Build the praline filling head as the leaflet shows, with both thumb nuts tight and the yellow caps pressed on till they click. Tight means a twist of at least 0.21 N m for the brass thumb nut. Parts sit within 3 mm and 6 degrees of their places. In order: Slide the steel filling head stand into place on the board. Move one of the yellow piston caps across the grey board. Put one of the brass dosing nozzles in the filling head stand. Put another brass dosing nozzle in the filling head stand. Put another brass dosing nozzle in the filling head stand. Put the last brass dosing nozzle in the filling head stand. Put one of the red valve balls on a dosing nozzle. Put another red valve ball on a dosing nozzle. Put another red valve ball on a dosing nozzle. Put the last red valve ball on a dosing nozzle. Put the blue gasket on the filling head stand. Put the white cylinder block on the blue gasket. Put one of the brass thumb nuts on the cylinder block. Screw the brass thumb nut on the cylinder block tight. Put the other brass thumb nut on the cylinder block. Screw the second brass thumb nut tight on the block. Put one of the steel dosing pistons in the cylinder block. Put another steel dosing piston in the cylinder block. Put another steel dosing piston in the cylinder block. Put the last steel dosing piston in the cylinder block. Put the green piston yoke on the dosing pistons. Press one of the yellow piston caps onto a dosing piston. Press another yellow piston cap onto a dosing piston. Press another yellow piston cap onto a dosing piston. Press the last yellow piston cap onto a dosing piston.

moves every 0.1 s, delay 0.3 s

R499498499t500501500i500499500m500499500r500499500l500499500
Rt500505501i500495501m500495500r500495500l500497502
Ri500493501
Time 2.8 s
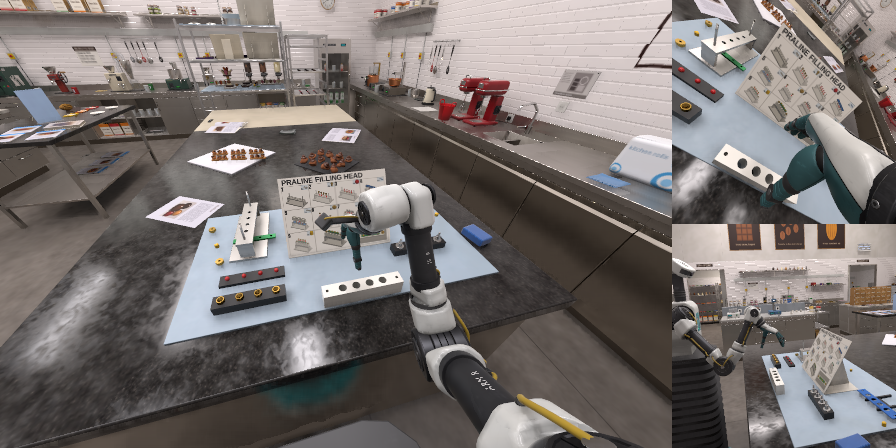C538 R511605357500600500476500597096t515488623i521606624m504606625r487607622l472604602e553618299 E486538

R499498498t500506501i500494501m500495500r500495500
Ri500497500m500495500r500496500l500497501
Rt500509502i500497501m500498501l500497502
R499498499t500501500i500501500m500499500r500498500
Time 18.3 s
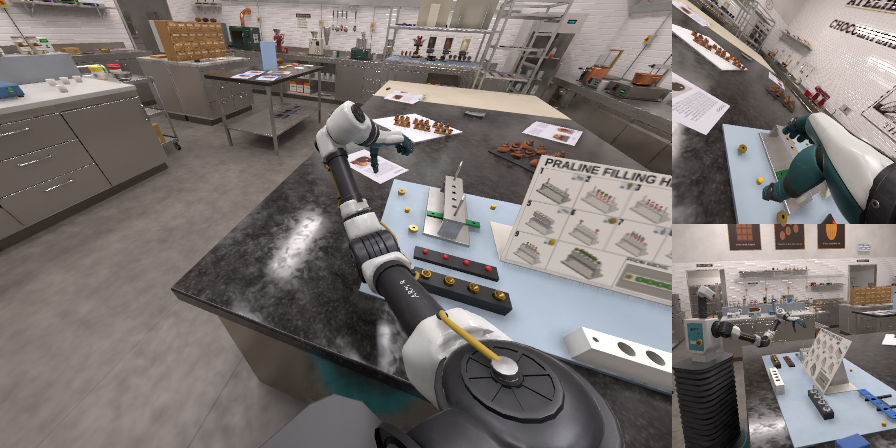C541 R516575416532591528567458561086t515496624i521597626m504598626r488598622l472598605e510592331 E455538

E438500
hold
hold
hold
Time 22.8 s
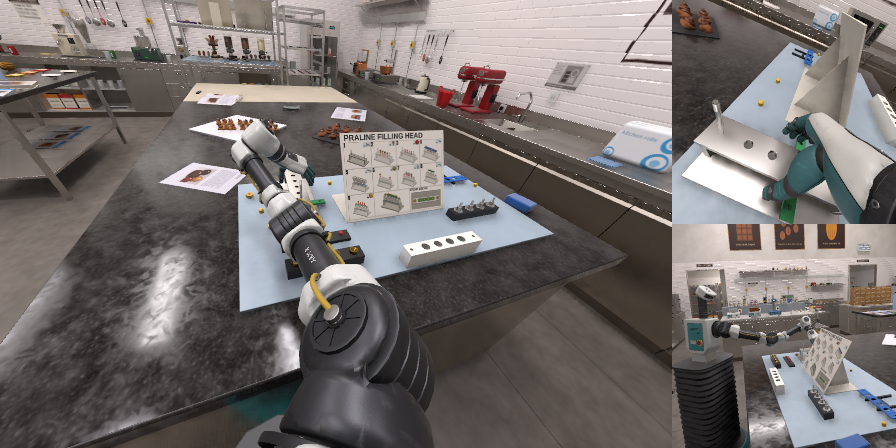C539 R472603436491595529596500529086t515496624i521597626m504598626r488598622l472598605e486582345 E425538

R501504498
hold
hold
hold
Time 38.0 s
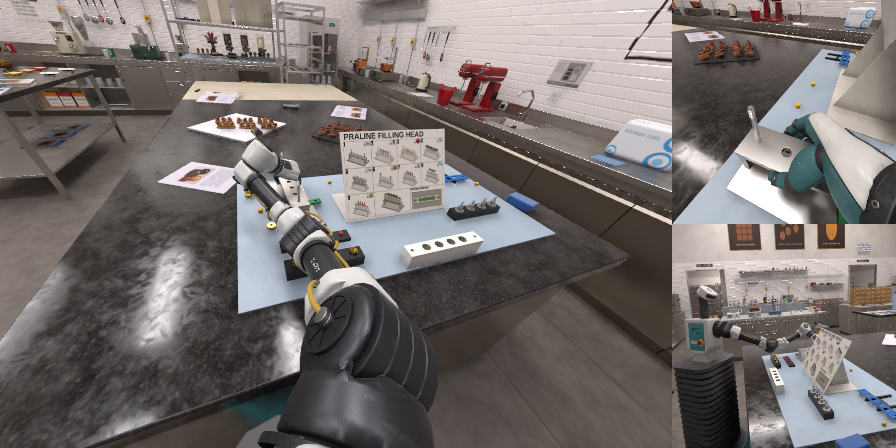C539 R460607445473583549588500548042t516517624i520582626m504567625r488565621l473584609e492590341 E425538

R494486487502496501500
R494486487502496500500
R495486486502496500500
R495486486502497500500
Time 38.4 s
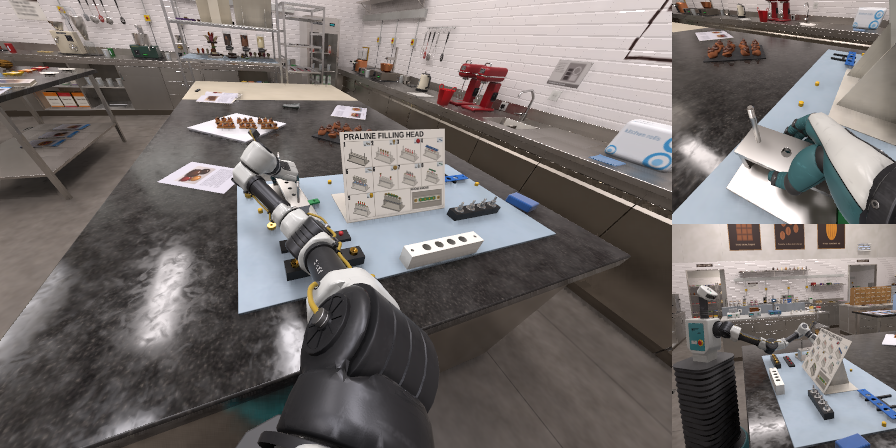C539 R457607443470582548585501552042t516517624i520582626m504567625r488565621l473584609e495592341 E425538

R495486487502497500500
R496485487501497500500
R495485487502496501500
R496485487502497501500
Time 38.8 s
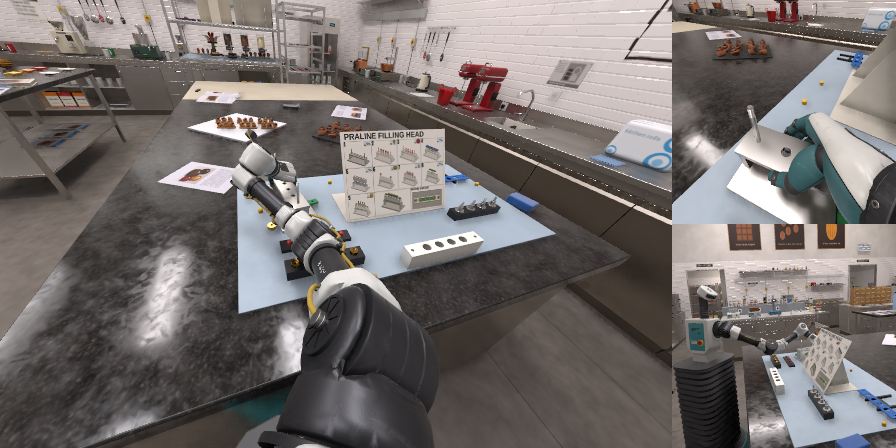C539 R455608440468583547583500556042t516518624i520582626m504567625r488565621l473584609e498593341 E425538

R496485487502497500500
R497485488502498500500
R497485488502498500500
R498485489502498501500
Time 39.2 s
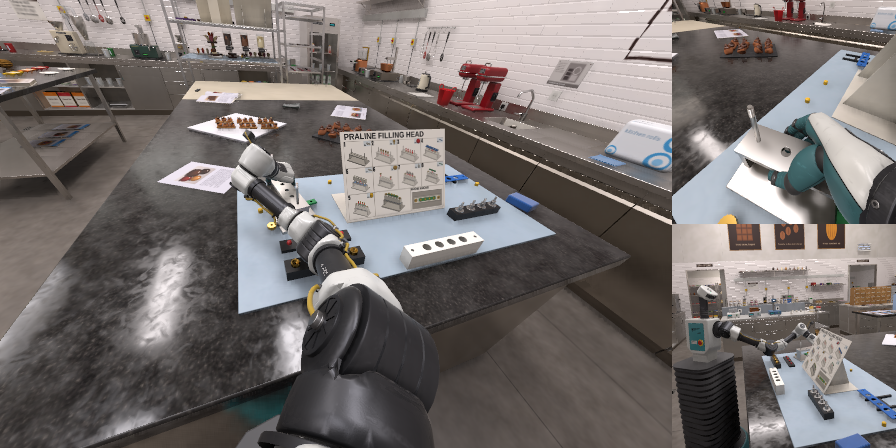C539 R454608438466583545580501560042t516518624i520582626m504567625r488565621l473584609e500594341 E425538

hold
hold
R501485493502500500500
R501485493
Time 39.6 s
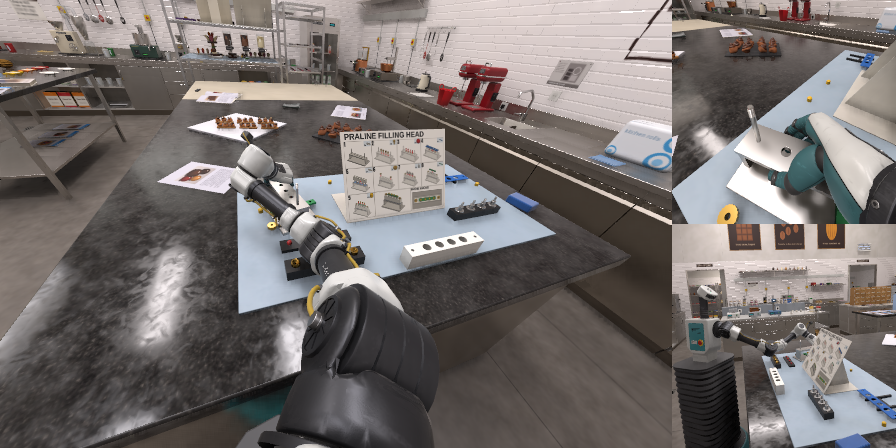C539 R452607437464583543578501562042t516518624i520582626m504567625r488565621l473584609e502594341 E425538

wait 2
R502488494t501520496i500486499m500492498
R502491495t500501500i500500501m500499500r500499500l501500500
R502494496501500500500t500498500i500502500m500502500r500502500
R502497498500501500500t500496500i500503500m500503500r500505500l500505500
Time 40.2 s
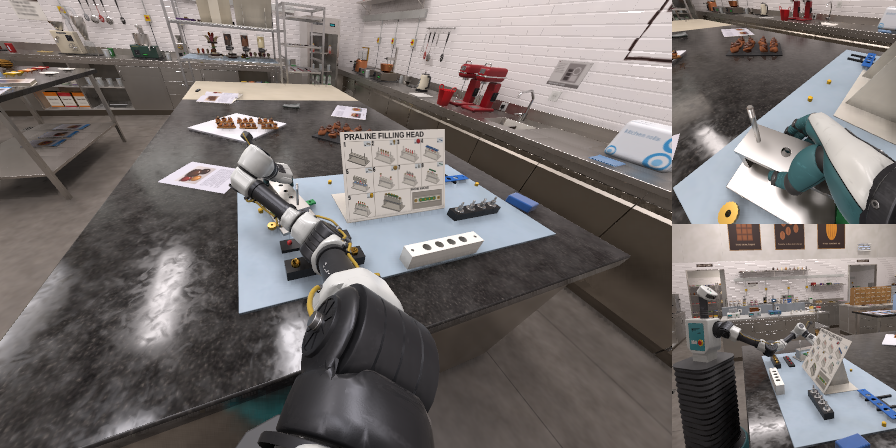C539 R452607437464583543578501563042t516518624i520582626m504567625r488565621l473584609e503594341 E425538

R501498499t500490499i500508499m500514499r500514500l499509498
Rt500478499i501518499m500524499r500527501l499518493
R500499499t499483499i501515499m500523499r500522501l499515492
R501499499t499492500i501506500m500513499r500516500l499513493
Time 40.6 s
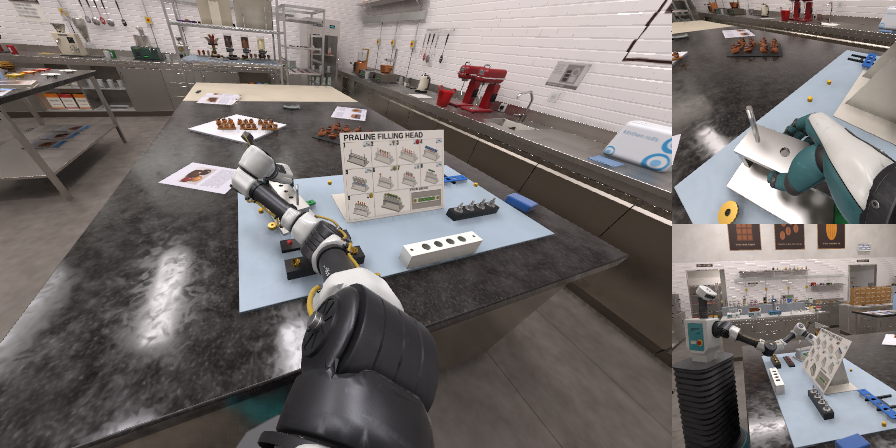C539 R452607438464582544578501563050t516514625i520586626m504572626r488568621l473587609e502594343 E425538

R502497499i501496500r500506499l499504498
R502496499t500502500i500493500m500499500l500497502
Rt500501500m500499500l500493504
R501496498l500493504
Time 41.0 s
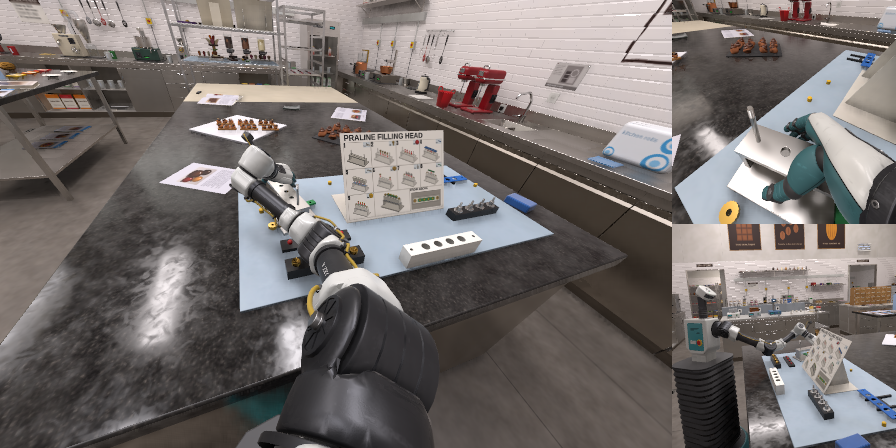C539 R452607439464582544578501562089t515496624i521603625m504597625r487596622l472606601e501594344 E425538

hold
hold
hold
R501488499
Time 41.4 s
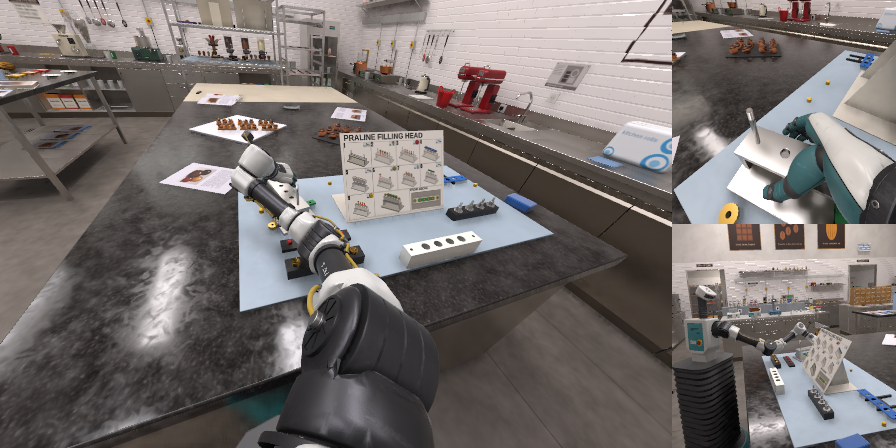C539 R452607439464582544578501562084t515497624i521596625m504596625r487597621l472600605e501594344 E425538

R501478499
R501466498
R501462498
R502463498
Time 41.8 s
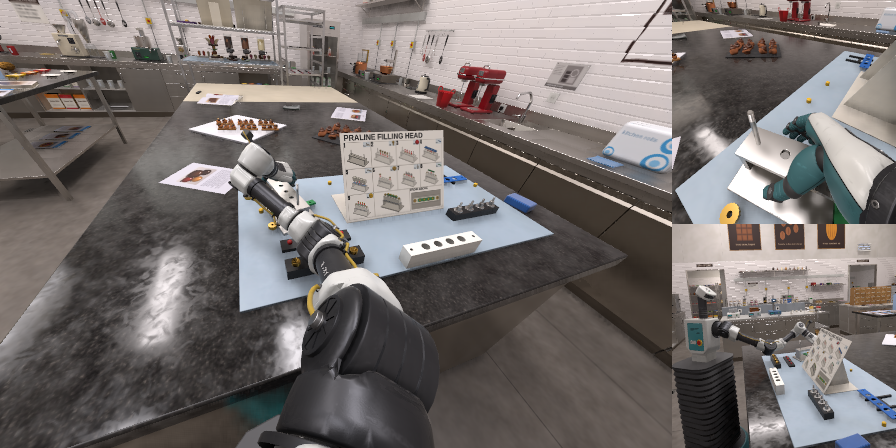C539 R452603439464582544578501562084t515497624i521596625m504596625r487597621l472598606e500593344 E425538

R502473498500501500500
R502485498
hold
hold
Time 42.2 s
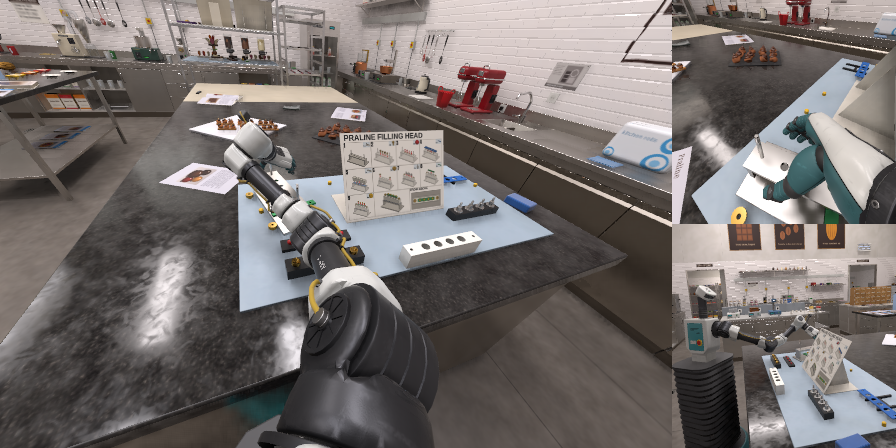C539 R453590439464582544579501562084t515497624i521596625m504596625r487597621l472598606e496588346 E425538

hold
R501497498
R500497498
R500497499
hold
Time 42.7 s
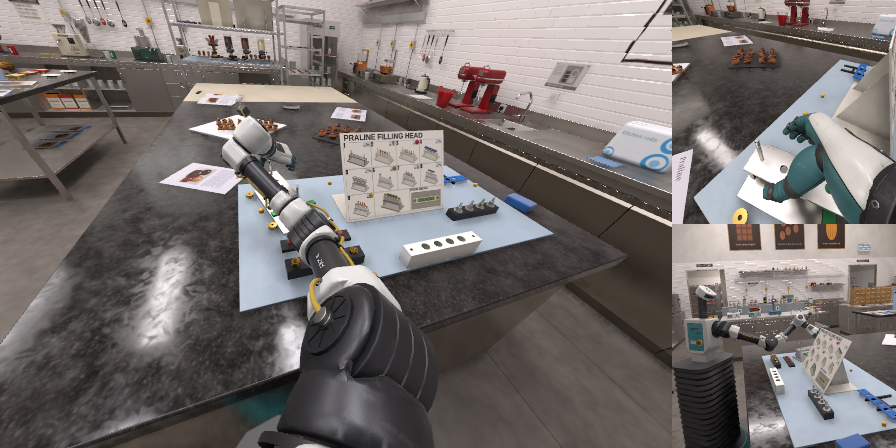C539 R453589439465582544579501562084t515497624i521596625m504596625r487597621l472598606e495588345 E425538

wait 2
R500496498
R501490498e499493499
R501483498e499486498
R502476498e498478498
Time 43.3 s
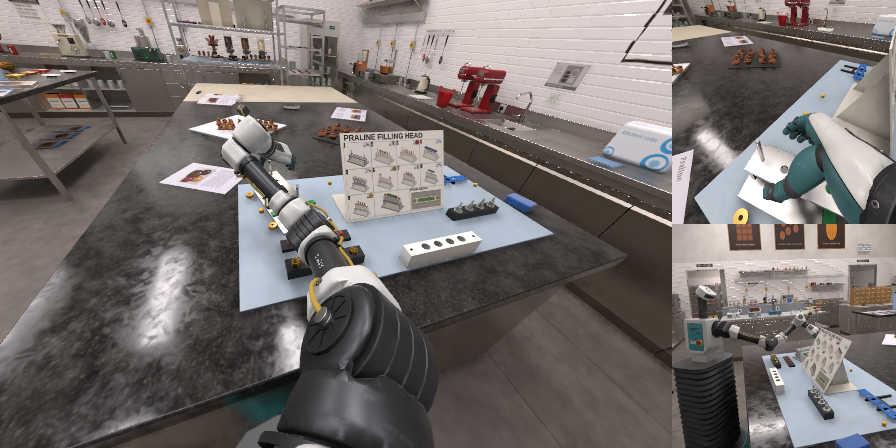C539 R452589439465582544579501561084t515497624i521596625m504596625r487597621l472598606e494587345 E425538

R501473498e496475497
R501469498e495472497
R500472499e496473497
R500475499e497475498
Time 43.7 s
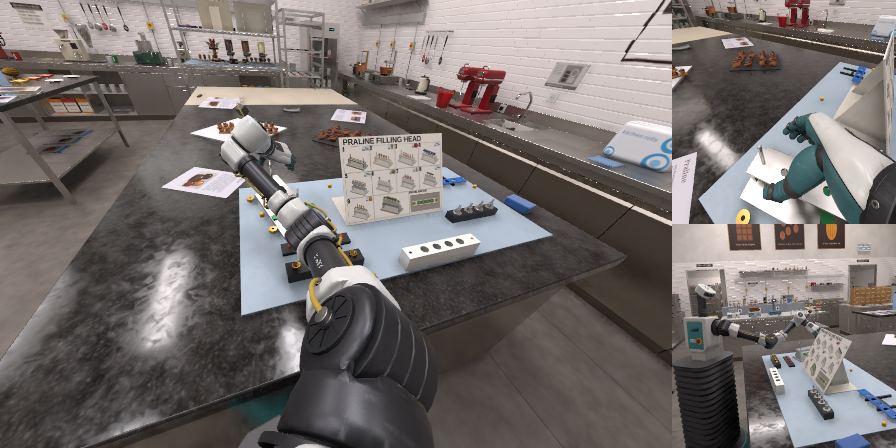C539 R451588439464582544579501562084t515497624i521596625m504596625r487597621l472598606e491586345 E425538

R501478499e499477498
R501477498e499477498
R501477498e499477498
R501477498e499477498
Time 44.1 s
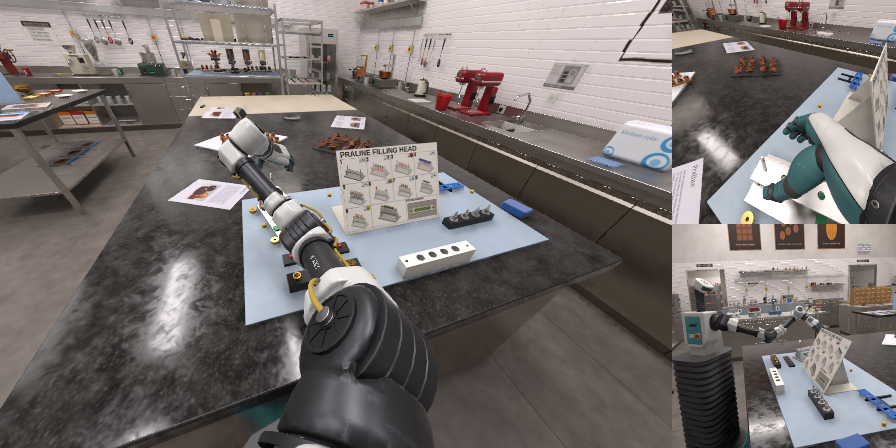C539 R447587440464582544579501562084t515497624i521596625m504596625r487597621l472598606e487585345 E425538

R501478498e500477499
R500478498e500477499
R500478498e499477499
R500478498e499477499
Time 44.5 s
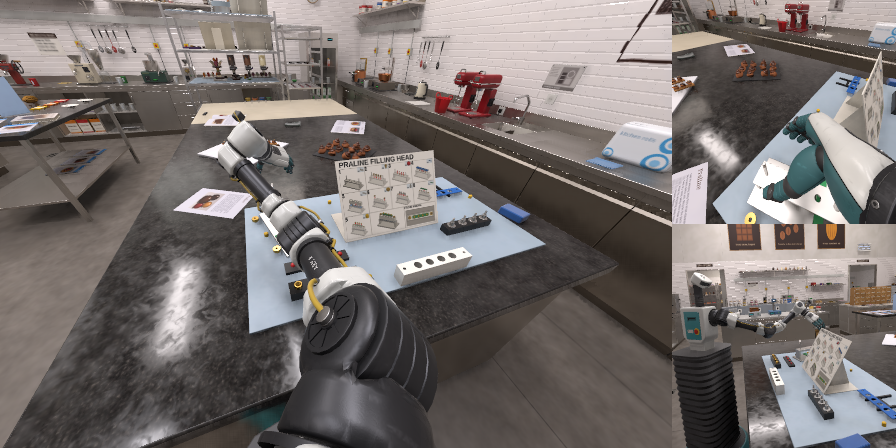C538 R445587441465582544579501562084t515497624i521596625m504596625r487597621l472598606e484585345 E425538

R501479499e500478499
R501482499e501480499
R501488498e502485499
hold
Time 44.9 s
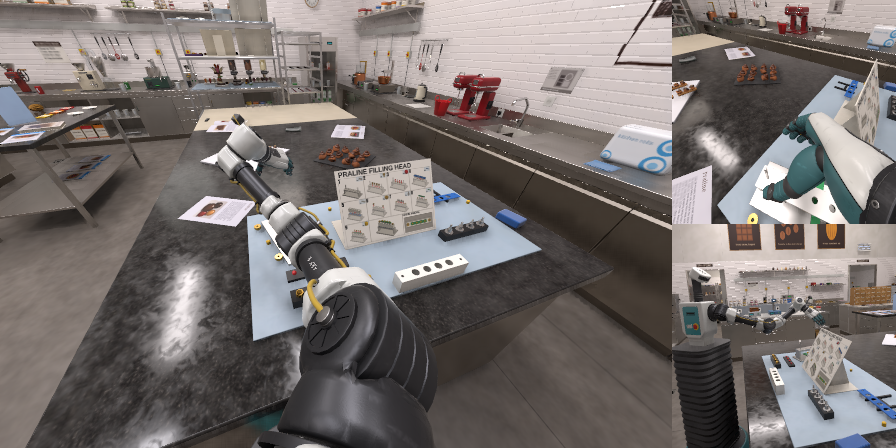C538 R444588441464582544579501562084t515497624i521596625m504596625r487597621l472598606e483585345 E425538

hold
hold
hold
hold
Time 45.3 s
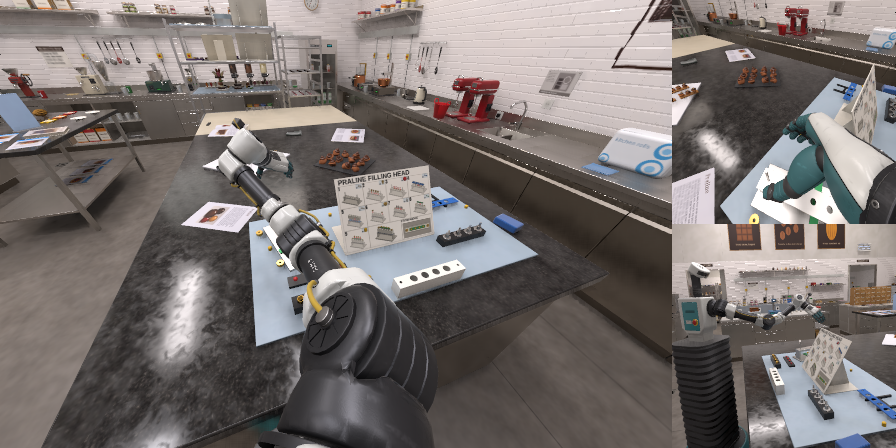C538 R443591441464582544579501562084t515497624i521596625m504596625r487597621l472598606e483587344 E425538

hold
B505504496
B515513489
B526523481
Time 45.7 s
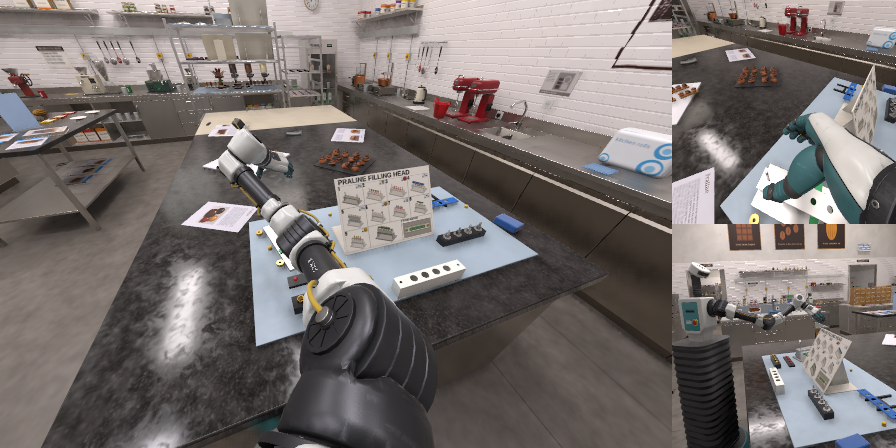C538 R443590441465582544579501562084t515497624i521596625m504596625r487597621l472598606e483587344 E425538

B534529476
B537531475
B533528477
B524521483
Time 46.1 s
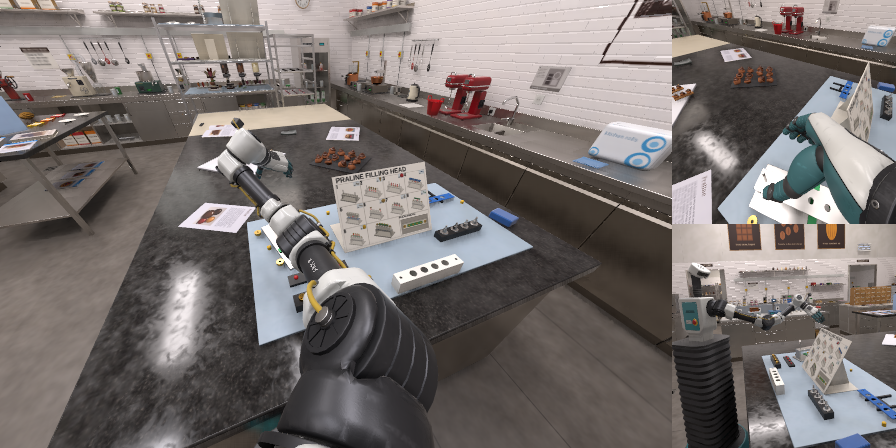C538 R442590440464582544579501562084t515497624i521596625m504596625r487597621l472598606e480587343 E425538

B512510492
hold
hold
R503498499
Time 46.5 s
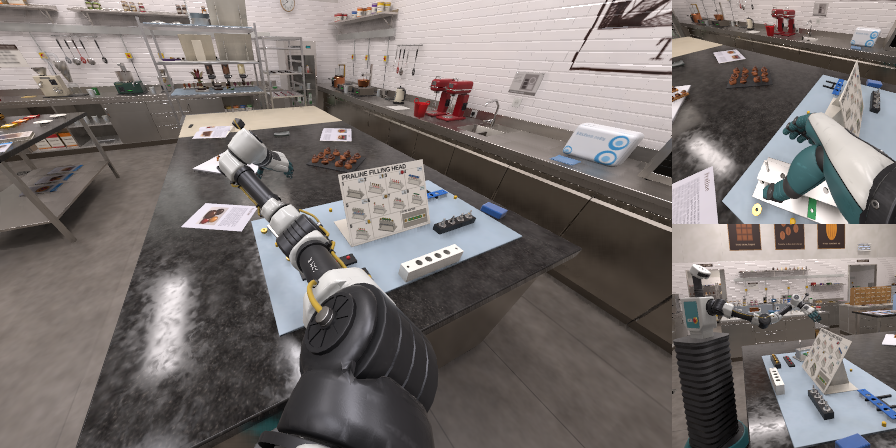C538 R444590442465583544579500562084t515497624i521596625m504596625r487597621l472598606e486587347 E425538

hold
hold
hold
hold
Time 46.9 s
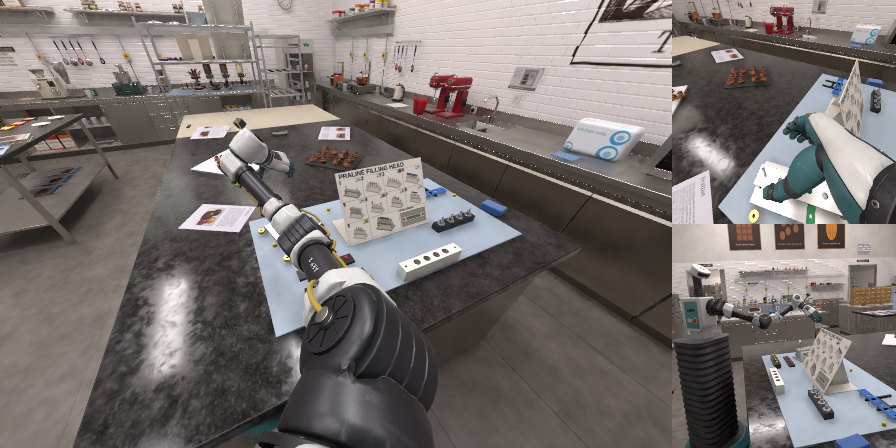C538 R443590441464582544579501562084t515497624i521596625m504596625r487597621l472598606e481587344 E425538

hold
hold
hold
R504505495498500498500
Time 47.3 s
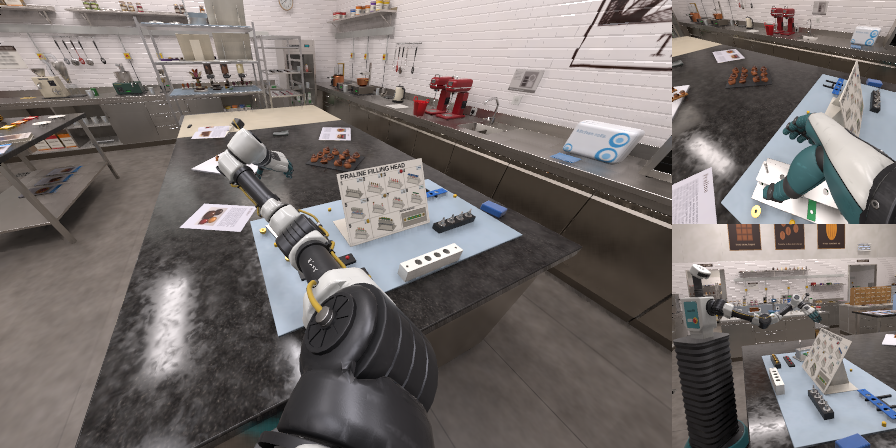C538 R443590441465583544579501562084t515497624i521596625m504596625r487597621l472598606e483587345 E425538

R507513491495500496500
R513523488491499493500
R518529486488499490500
R522536484486499488500
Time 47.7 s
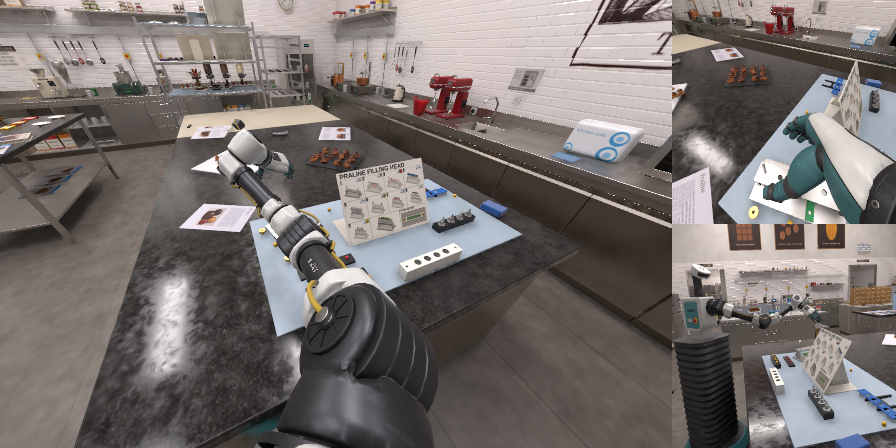C538 R444592440466584542579501562084t515497624i521596625m504596625r487597621l472598606e483587344 E425538

R524540483485499487500
R524542482484499487500
R523541482484499487500
R521540482485499488500
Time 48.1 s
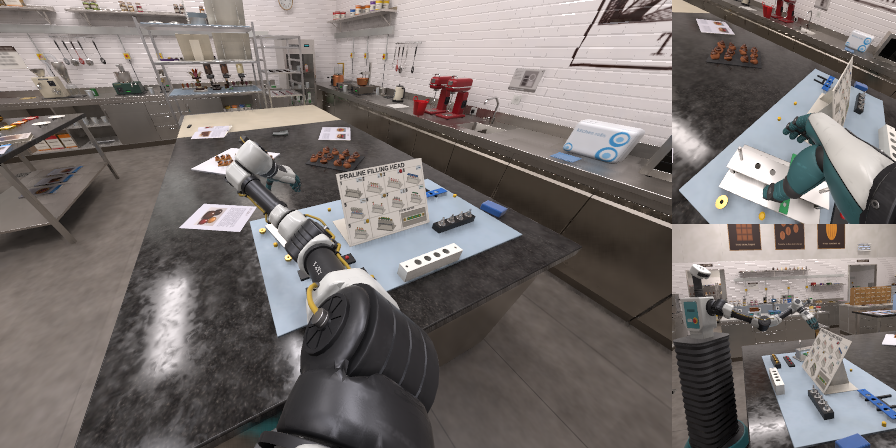C538 R452606435478594527578500562084t515497624i521596625m504596625r487597621l472598606e487590344 E425538

R521538483486500488500
R518532486488500490500
R514525488490500492500
R510517491493499494500
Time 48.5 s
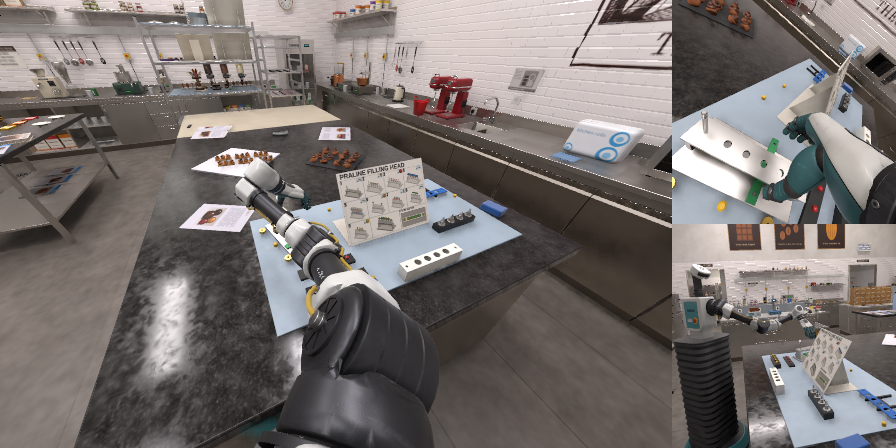C538 R462625427496600504577500563084t515497624i521596625m504596625r487597621l472598606e490595343 E425538

R508511493495499495500
R505505495
hold
hold
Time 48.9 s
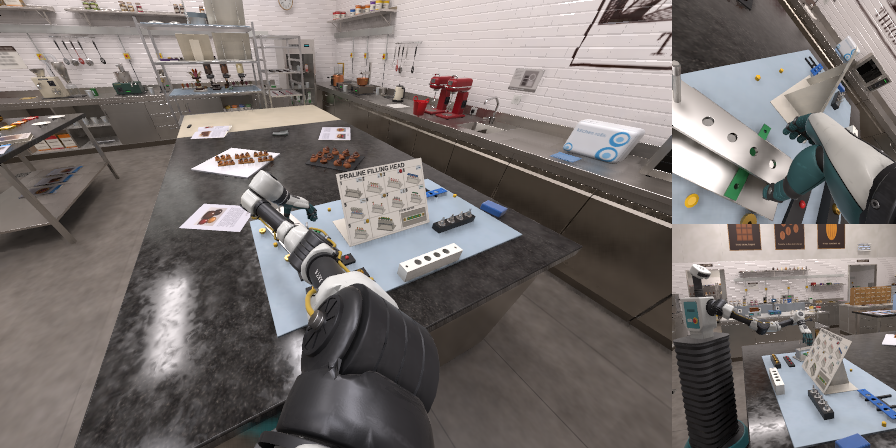C538 R467634423505600493577500564084t515497624i521596625m504596625r487597621l472598606e489596342 E425538

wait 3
R500498498
R499498498
hold
hold
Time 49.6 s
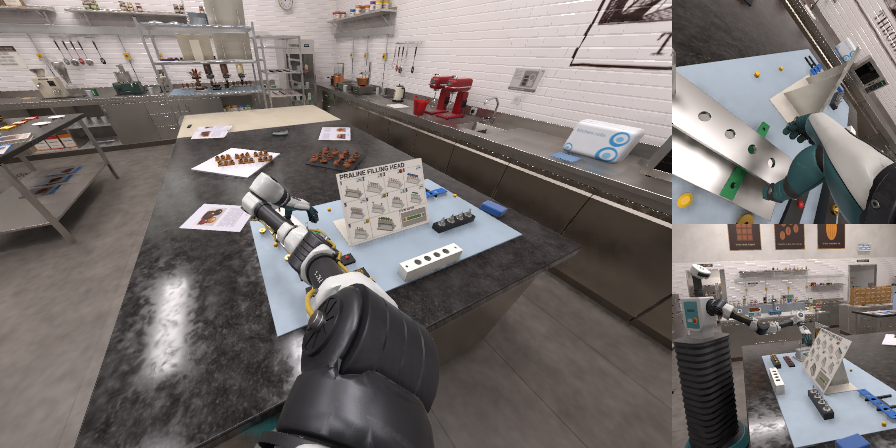C538 R467635423507599492577500564084t515497624i521596625m504596625r487597621l472598606e488597341 E425538

hold
R500507499500501500500
R499516499
R498520499
